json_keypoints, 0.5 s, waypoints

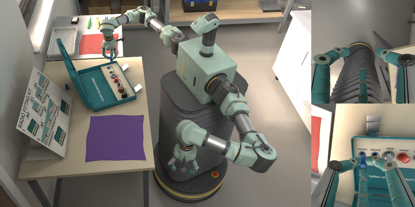R 352 -523 120, -4 -10 -99, 51 86 -11, 13, tips 0 -13 146, 12 7 146, -14 8 146. L 354 385 174, 0 0 -100, 100 -10 0, 64, tips 0 40 147, 34 -20 147, -34 -20 147. Base. Camera 760 909 1259, -31 -61 -73, -90 44 2
{"right": {"points": [357.2, -510.7, 239.2, 343.7, -537.2, 121.8, 360.3, -509.1, 118.2], "thumb": [0.0, -13.2, 146.3], "index": [12.5, 7.0, 146.5], "middle": [-13.7, 8.0, 145.9]}, "left": {"points": [353.6, 385.4, 293.8, 395.4, 381.2, 173.8, 312.0, 389.3, 173.8], "thumb": [0.0, 39.9, 146.6], "index": [34.5, -20.1, 146.9], "middle": [-34.5, -20.1, 146.9]}, "base": [0.0, 0.0, 0.000]}

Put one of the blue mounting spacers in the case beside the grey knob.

{"right": {"points": [383.3, -468.5, 195.6, 374.2, -493.4, 78.1, 379.6, -474.3, 75.4], "thumb": [0.0, -4.9, 142.2], "index": [1.1, 0.0, 140.1], "middle": [-2.6, 2.1, 139.9]}, "left": {"points": [353.6, 385.9, 293.7, 395.7, 381.5, 173.7, 311.7, 389.7, 173.7], "thumb": [0.0, 39.8, 146.6], "index": [34.8, -20.4, 147.0], "middle": [-34.7, -20.4, 147.0]}, "base": [0.0, -0.1, 0.000]}
